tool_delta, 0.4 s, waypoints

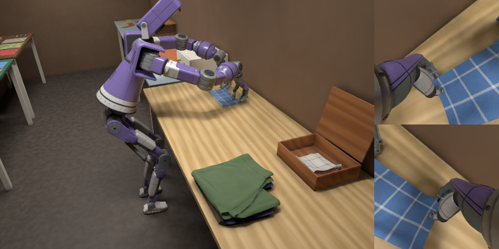R 280 792 1725, -34 93 -12, 88 36 31, 30, tips 15 23 124, 21 70 125, 4 67 125, -12 66 122. L 218 793 1939, -34 93 -11, -89 -36 -28, 30, tips 15 -24 124, 21 -70 125, 4 -67 125, -12 -69 122. Base. Camera 820, -3 49 87, 100 5 0

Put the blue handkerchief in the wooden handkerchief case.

R500503497498500500501t500501500i500499501m500504500r500503500 L500497497501500500499t500499500i500500500m500497500r500499500 B500500500
